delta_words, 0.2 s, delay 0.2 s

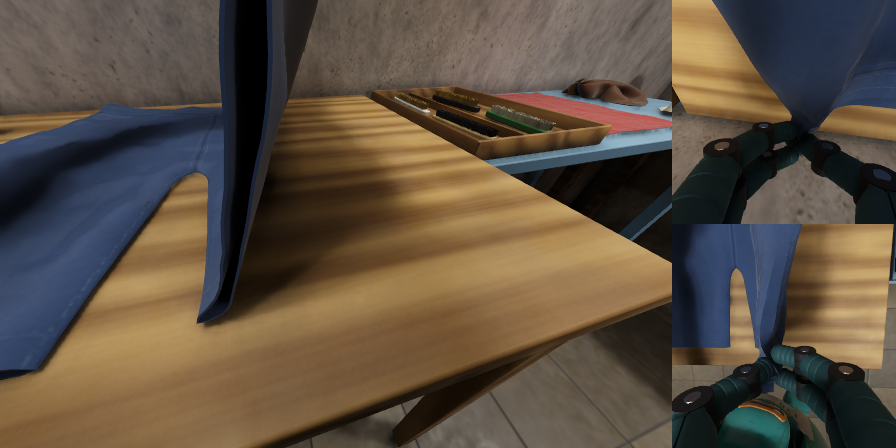R 21 -121 120, -16 98 11, 95 13 29, 0, tips 0 -15 144, 12 -2 144, -12 -1 145. L -103 8 512, 3 91 42, -96 14 -24, 0, tips 0 19 144, 12 3 144, -12 6 144. Base. Head 0 40. Camera 916, 0 64 77, 100 0 0

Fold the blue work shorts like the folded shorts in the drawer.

R right 0t500523488i500485491m500482490 L right 0t500478490i500514492m500515490 B500500500
